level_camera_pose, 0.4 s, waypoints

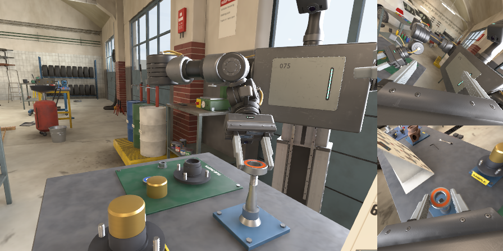R 145 172 433, -2 63 -78, -100 0 2, 51. L 387 -43 478, -60 7 80, 73 -38 57, 110. Base. Camera 314, 1 21 98, 100 -3 0
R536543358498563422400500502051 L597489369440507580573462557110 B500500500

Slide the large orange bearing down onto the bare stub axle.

R537545358499563422400500502039 L597489370
